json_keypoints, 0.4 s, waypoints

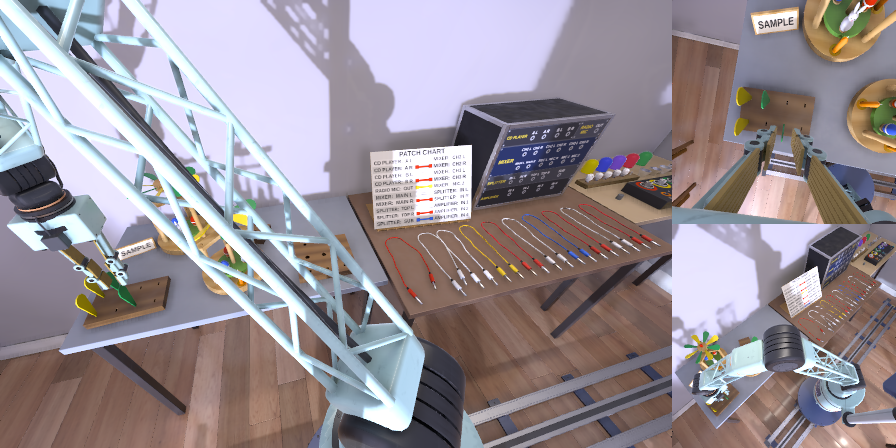R 796 168 150, 1 -2 -100, -55 -84 0, 30. Base. Camera 33 143 722, 48 -60 -64, -78 -62 0
{"arm": {"points": [794.2, 169.4, 269.9, 809.6, 188.6, 149.9, 782.3, 146.6, 150.1]}, "base": [0.0, 0.0, 0.000]}

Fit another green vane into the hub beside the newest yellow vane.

{"arm": {"points": [797.2, 170.8, 232.3, 806.3, 183.6, 112.0, 786.7, 153.4, 112.6]}, "base": [-0.2, 0.0, 0.000]}
